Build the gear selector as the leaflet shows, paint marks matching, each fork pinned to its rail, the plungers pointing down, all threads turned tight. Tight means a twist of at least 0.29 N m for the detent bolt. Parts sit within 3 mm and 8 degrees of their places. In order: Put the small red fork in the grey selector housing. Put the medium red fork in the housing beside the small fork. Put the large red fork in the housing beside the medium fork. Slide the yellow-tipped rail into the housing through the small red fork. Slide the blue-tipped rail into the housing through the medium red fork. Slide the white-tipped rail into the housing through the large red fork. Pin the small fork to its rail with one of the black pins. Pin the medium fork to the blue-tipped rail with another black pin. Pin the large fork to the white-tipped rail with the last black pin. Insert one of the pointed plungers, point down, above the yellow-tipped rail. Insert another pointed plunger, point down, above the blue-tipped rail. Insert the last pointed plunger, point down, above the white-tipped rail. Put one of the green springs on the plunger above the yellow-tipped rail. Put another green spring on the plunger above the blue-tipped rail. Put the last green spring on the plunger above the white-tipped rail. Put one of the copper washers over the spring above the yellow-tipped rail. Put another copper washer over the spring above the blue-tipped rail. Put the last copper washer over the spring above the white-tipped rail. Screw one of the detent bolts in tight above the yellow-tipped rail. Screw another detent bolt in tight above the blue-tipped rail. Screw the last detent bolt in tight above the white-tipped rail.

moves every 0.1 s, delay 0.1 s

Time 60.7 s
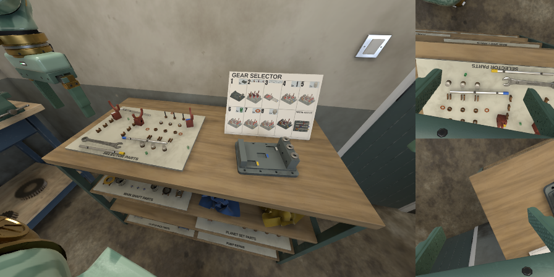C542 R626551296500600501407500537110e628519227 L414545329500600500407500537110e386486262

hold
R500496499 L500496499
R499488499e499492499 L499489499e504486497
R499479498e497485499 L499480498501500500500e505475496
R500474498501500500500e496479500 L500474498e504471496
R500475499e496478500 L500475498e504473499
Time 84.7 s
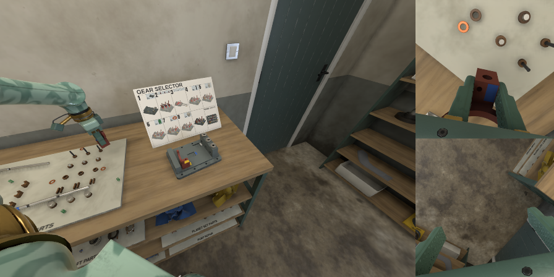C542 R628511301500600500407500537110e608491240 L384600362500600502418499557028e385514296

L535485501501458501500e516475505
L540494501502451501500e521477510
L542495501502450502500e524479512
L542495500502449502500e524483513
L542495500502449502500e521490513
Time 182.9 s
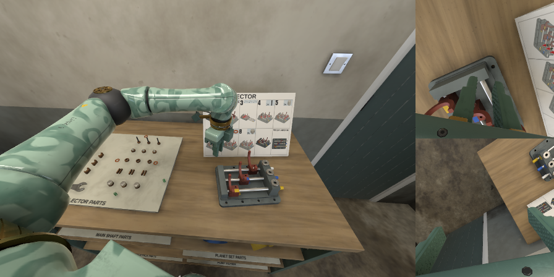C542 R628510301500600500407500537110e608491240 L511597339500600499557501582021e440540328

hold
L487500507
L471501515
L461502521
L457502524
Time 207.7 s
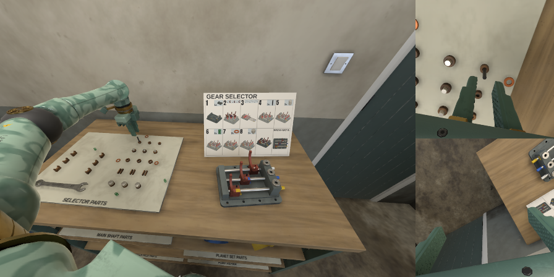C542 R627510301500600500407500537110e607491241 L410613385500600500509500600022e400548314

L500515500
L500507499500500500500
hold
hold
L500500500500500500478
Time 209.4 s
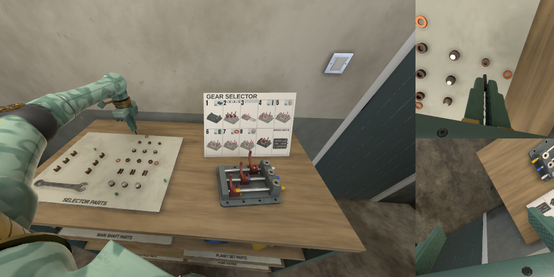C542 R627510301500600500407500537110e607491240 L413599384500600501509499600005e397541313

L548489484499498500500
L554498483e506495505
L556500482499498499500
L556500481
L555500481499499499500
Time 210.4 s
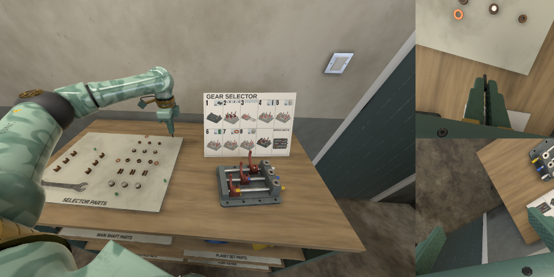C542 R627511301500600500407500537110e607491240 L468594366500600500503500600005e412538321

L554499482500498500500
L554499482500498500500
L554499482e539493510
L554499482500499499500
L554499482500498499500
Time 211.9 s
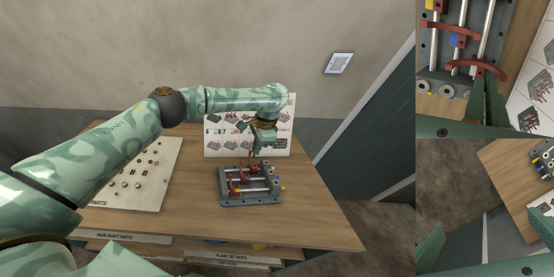C542 R627511301500600500407500537110e607491240 L551601338501600498495502600005e481541319

L501518500
L499507500
hold
hold
hold
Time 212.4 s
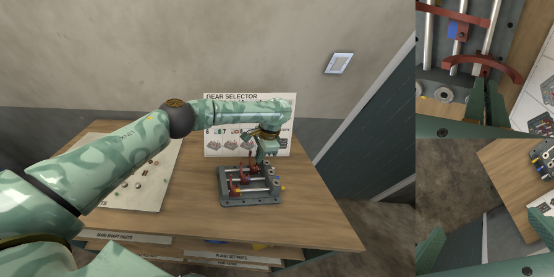C542 R627511301500600500407500537110e607491240 L552607337502600499494501600005e481543318

L499500500
L498500500
hold
hold
hold
L500502499500500501500
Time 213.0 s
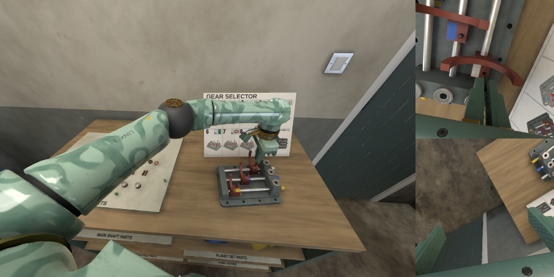C542 R627511301500600500407500537110e607491240 L551607338502600499494501600005e481544318

L499504499
L499504499
L499503500
L500503500
L500502500
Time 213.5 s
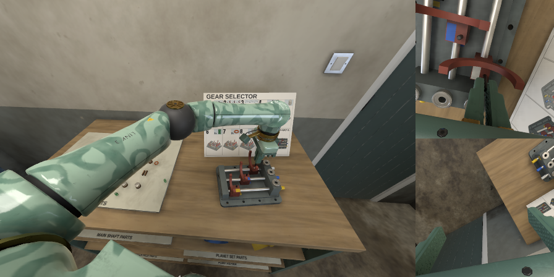C542 R627511301500600500407500537110e607491240 L551609337501600499494501600005e481544318

hold
L499500500
hold
hold
L500507499
L500515499
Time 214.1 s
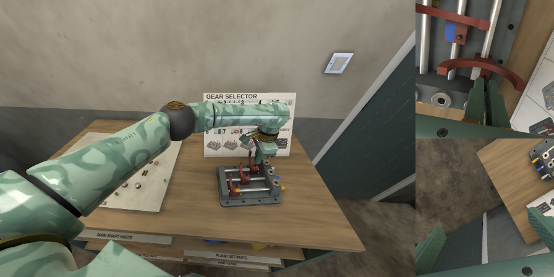C542 R627511301500600500407500537110e607491240 L551610338501600499494501600005e481545318

L500516500
L499512500
L499506500
hold
hold
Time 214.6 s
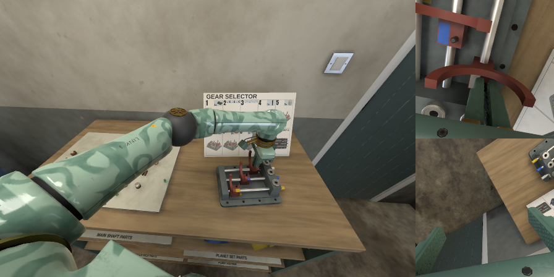C542 R627511301500600500407500537110e607491241 L551616338501600499494501600005e482549317

hold
L499501499500500500511
hold
hold
L500499500
L500492500
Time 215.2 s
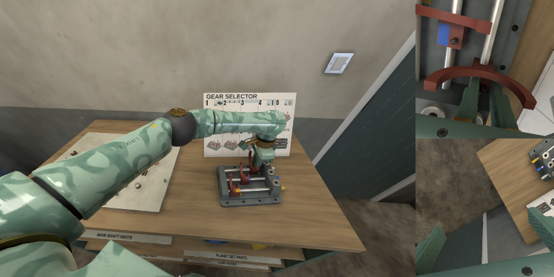C542 R627511301500600500407500537110e607491240 L551616337501600499494501600016e482549317

L500479499
L500465499
L500453499e498470503
L490456502500501500509
L471470506
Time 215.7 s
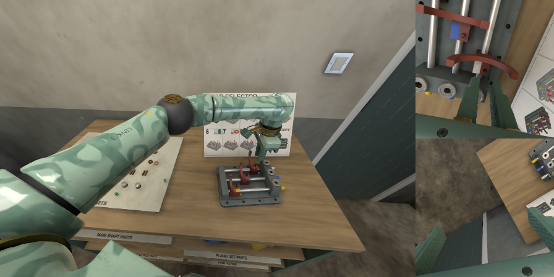C542 R627511301500600500407500537110e607491241 L550599338502600500495500600025e479538320

L455485511500501501500
L447494513500502501500
L445499513
L444500512499502500500
L444500512499502501500
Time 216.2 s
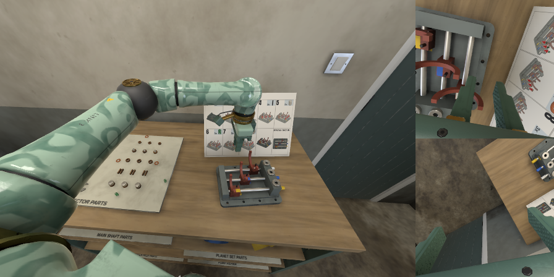C542 R627511301500600500407500537110e607491240 L527595344501600501497500600025e458535326

L444500513499502501500
L444500514499502501500
L444501514500502501500
L444501513500502501500
L444500513499502501500
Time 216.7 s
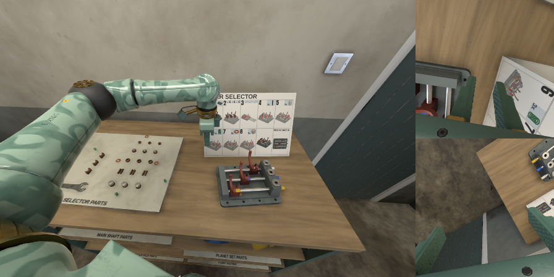C542 R628511301500600500407500537110e607491240 L495595352501600500501500600025e426536326

L445500512499502501500
L445500513500502501500
L445500513500502500500
L445500513500502500500
L445500513500502501500
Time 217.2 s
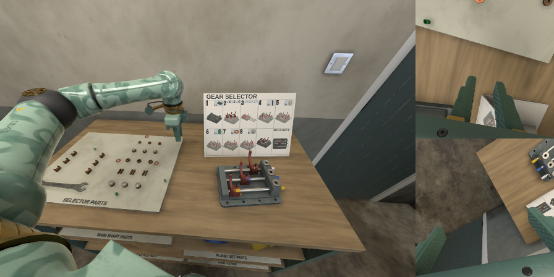C542 R628511301500600500407500537110e607491240 L466595360501600500505500600025e405538318

L446500513500502501500
L447502512500502500500
L448507512500502500500
L458521510
L475538506
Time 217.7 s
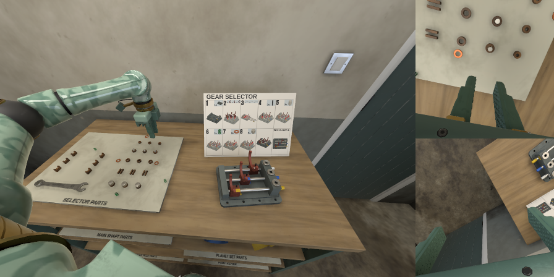C542 R628511301500600500407500537110e608491240 L440597366500600500508500600025e395540311

L489544503501500501500
L497538501e502510501
L500525500
L501511499
hold
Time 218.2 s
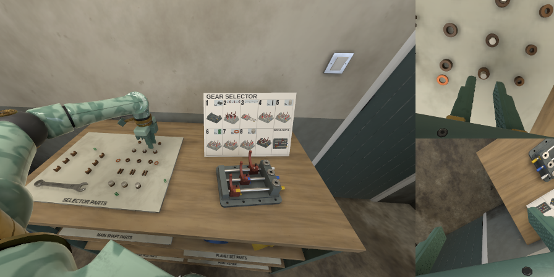C542 R628511301500600500407500537110e607491240 L436615367500600500509500600025e394546309

hold
L500500500
L500506500
L501516499
L501520499500500499500
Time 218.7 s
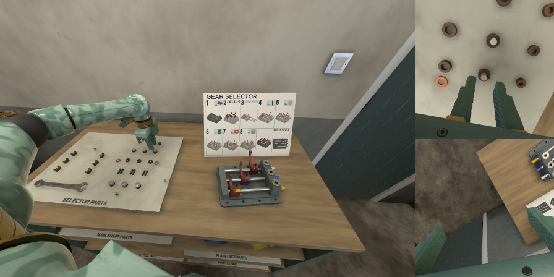C542 R627511301500600500407500537110e607491240 L436618367500600500509500600025e394547310

L501517499
L500510500
L500505500
L500502500500500500500
hold
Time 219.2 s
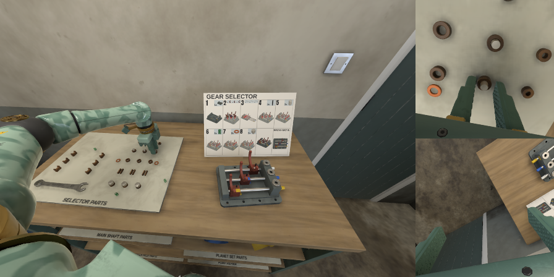C542 R627511301500600500407500537110e607491240 L436624367501600500509500600025e395549310

hold
L500499499500500500475
hold
hold
hold
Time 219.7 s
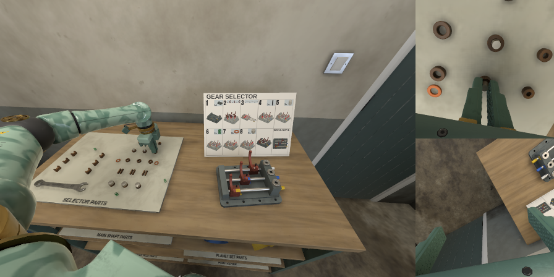C542 R627511301500600500407500537110e607491240 L436624367500600500509500600008e395549310

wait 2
L500492500
L500483500
L501469499
L502459498
L508453496
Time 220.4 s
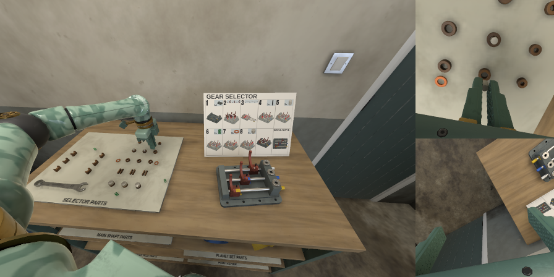C542 R627511301500600500407500537110e607491240 L436612367501600501509499600008e393545309

L518456492499501500500
L532471486
L544488481499502500500
L551497479e518495514
L552499479500501500500
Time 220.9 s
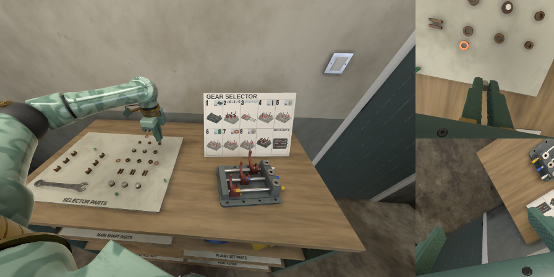C542 R628511301500600500407500537110e607491240 L454600359500600500511500599008e398541313

L551499478500501500500
L550500478500502500500
L550500479
L551500479500502499500
L551499479
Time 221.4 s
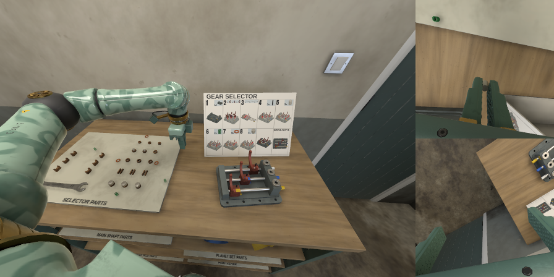C542 R627510301500600500407500537110e607490240 L482600348500600500513500599008e413539322

L550499479500501500500
L550499479500501500500
L551500478500502499500
L551500478
L550499479500501499500
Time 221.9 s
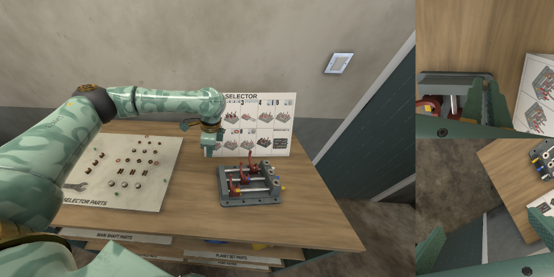C542 R627510301500600500407500537110e607490240 L509600336501600500516500599008e436538328

L550499479500502500500
L551499479
L551499479
L551499479501501499500
L550499479501502499500
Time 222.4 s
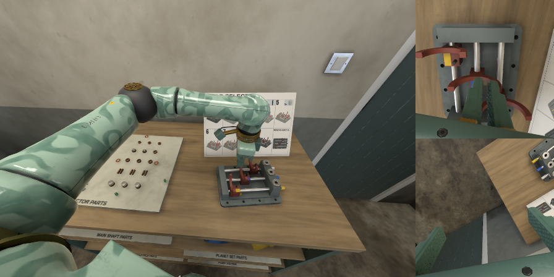C542 R627510301500600500407500537110e607490240 L533600326500600499517501598008e458538327

L550499479500502499500
L550500479500502499500
L548502480
L534510486
L518518492
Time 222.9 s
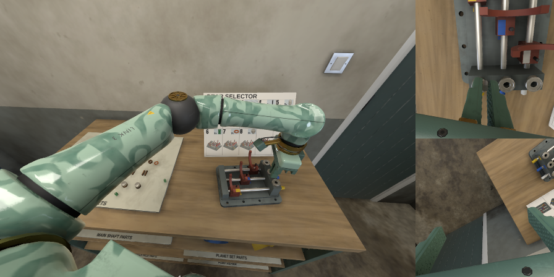C542 R627511301500600500407500537110e607490241 L560601314500600499520501598008e487540315

L506514498
L501505500
hold
hold
L500502500
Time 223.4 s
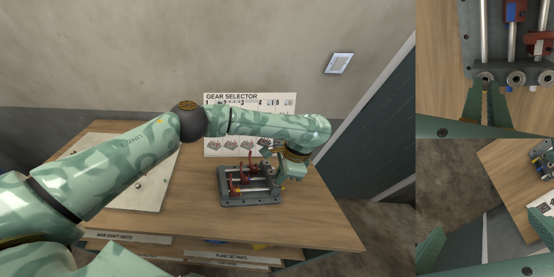C542 R627510301500600500407500537110e607490240 L562605313501600499520500598008e489542313

L500505501
L500505501
L500504500
L500504499
L499503499
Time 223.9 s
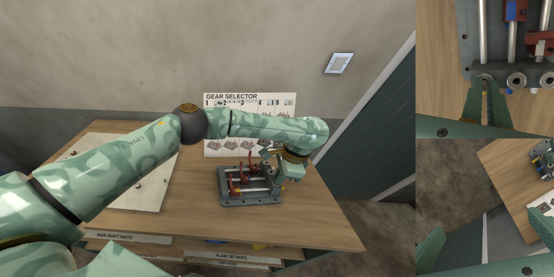C542 R627510301500600500407500537110e607490240 L562608314501600499520501598008e489544313

hold
hold
L500500500
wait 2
L499501500
L499502499501501500512
hold
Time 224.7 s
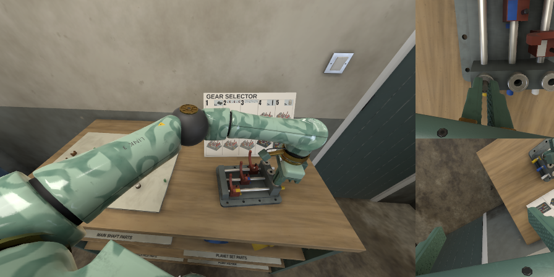C542 R627510301500600500407500537110e607491240 L562609314501600499520500598009e489545313

L500500500500500500500
hold
L500497499
L499486499
L496476501500500499505
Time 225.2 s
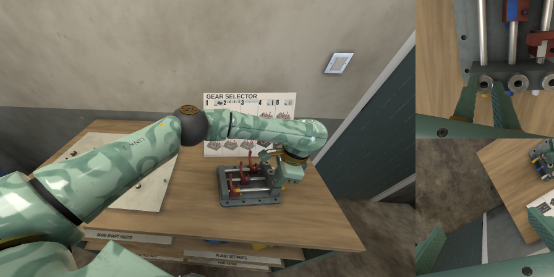C542 R627511301500600500407500537110e607490240 L562608313501600500521500598020e489543313

L480480507
L462489514500499500500
L450496519
L447499520500498501500
L447501520
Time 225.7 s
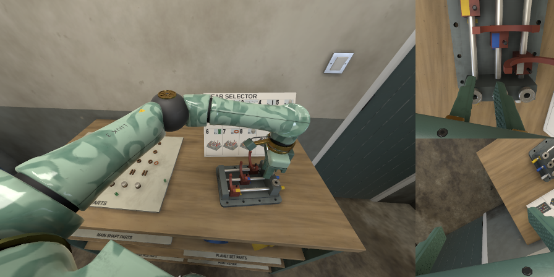C542 R627510301500600500407500537110e607491240 L546601320502600500520499598025e470539323

L448501520499499501500
L447501519499499501500
L447501519
L447501520500498501500
L447501520
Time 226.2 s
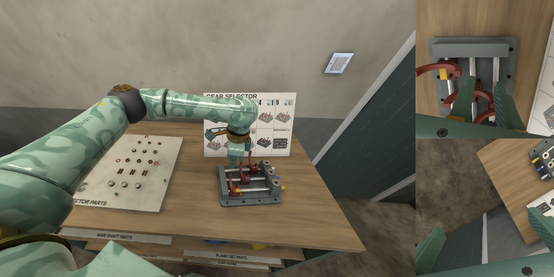C542 R627510301500600500407500537110e607490240 L518601331502600500518499598025e442539328

L447501519499499501500
L447501519499499501500
L447501519
L447500520500499500500
L448500520500498500500
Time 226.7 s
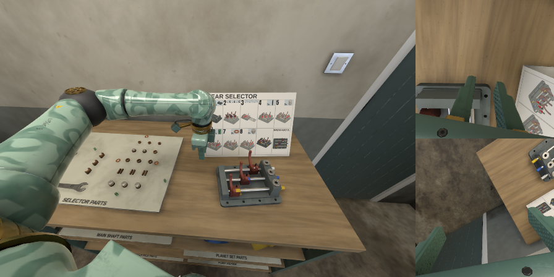C542 R627510301500600500407500537110e607490240 L494602341501600500516500599025e422540325

L448501519
L448501519500499501500
L448500519500499501500
L448500519
L449500519500499500500
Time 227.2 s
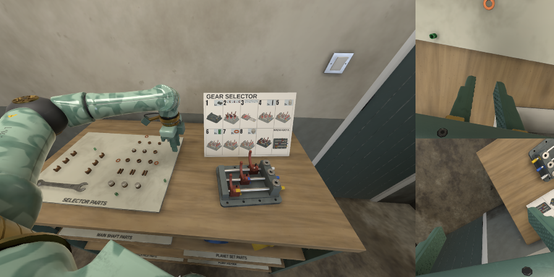C542 R627510301500600500407500537110e607490240 L463602353501600500513500599025e399541314

L448500520500498500500
L449500519
L449500519500498500500
L450502519
L455513517
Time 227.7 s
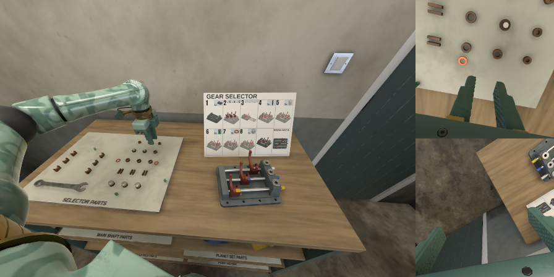C542 R627510301500600500407500537110e607491240 L436602364501600500510500599025e390542306

L463524514501499501500
L477530508
L491529504e502505501
L499518501
hold
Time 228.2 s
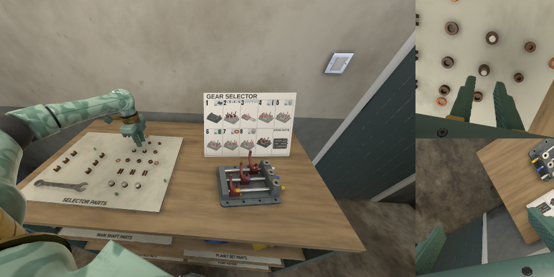C542 R627510301500600500407500537110e607491240 L422615369500600500510500600025e389545306

hold
hold
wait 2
L501500499
hold
L501499499
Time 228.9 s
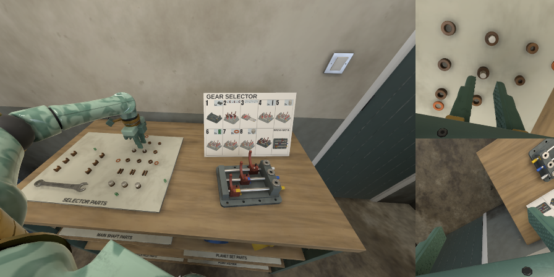C542 R627511301500600500407500537110e607491240 L423616369500600500510500600025e389545306

hold
hold
L500500500
L499506499
L498516498
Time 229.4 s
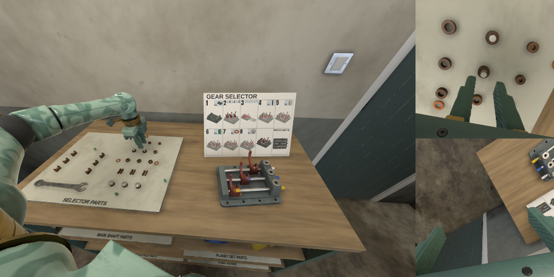C542 R627511301500600500407500537110e607491240 L423617369500600500510500600025e389545306

L498520498
L499516499
L500509500
L500504500
hold
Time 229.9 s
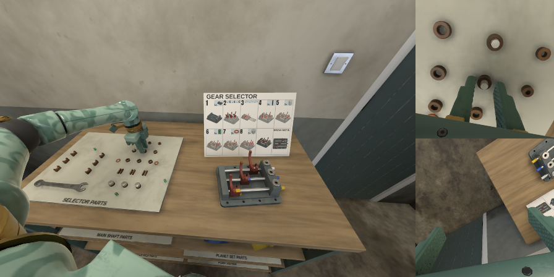C542 R627511301500600500407500537110e607491240 L422624369500600500510500600025e390548306

hold
L500500499500500500475
hold
hold
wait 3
L500492500
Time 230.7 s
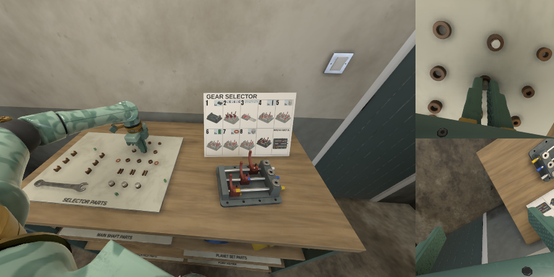C542 R627511301500600500407500537110e607491240 L422624369500600500510500600008e390548306

L500483500
L500470500
L501460499
L508454497
L517456494
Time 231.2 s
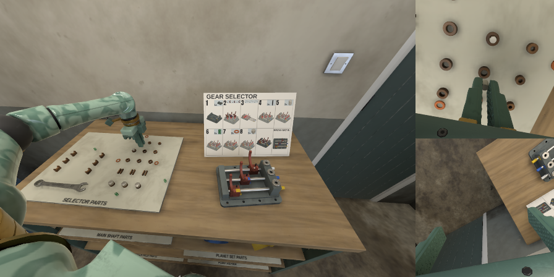C542 R627511301500600500407500537110e607491240 L423610369500600501509499600008e388543305

L532471490499501500500
L545487486
L552496484499501501500
L553499484500502500500e518496516
L552500484
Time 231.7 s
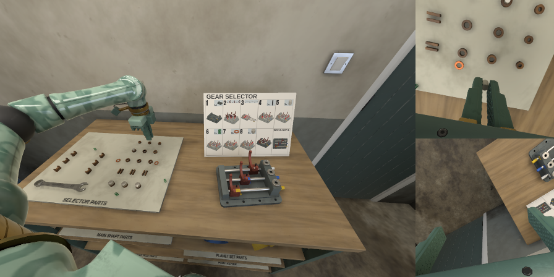C542 R627511301500600500407500537110e607491240 L444600362500600500511500599008e394540310

L552499484
L552499484499501500500
L552500484500502500500
L552500484
L552499484500501499500
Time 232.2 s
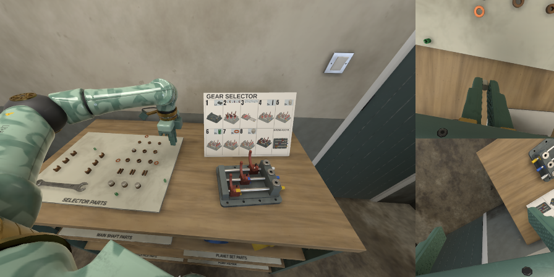C542 R627510301500600500407500537110e607490240 L471599353500600500513500599008e409539320

L552499484
L552500484500501500500
L552500484500502500500
L551499484
L551499484500501499500
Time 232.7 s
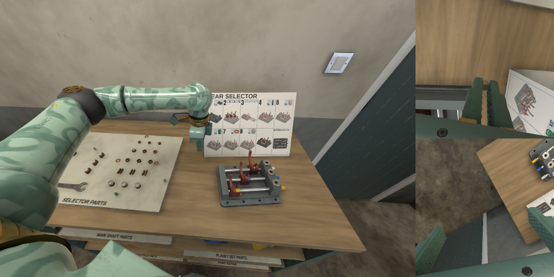C542 R627510301500600500407500537110e607490240 L499599345500600499515501599008e431539327

L552500484
L552500484501501499500
L552499484501502499500
L552499485
L552499485500501499500
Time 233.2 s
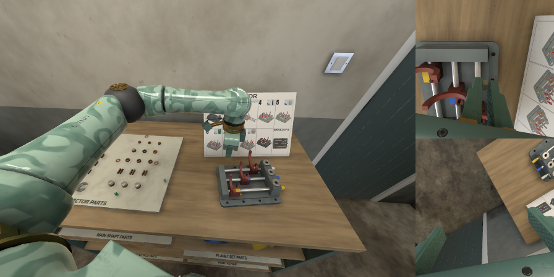C542 R627510301500600500407500537110e607490240 L527600336500600499518501598008e457538327

L551499484500501499500
L552499484
L552500484501501499500
L549503485501502499500
L534511490
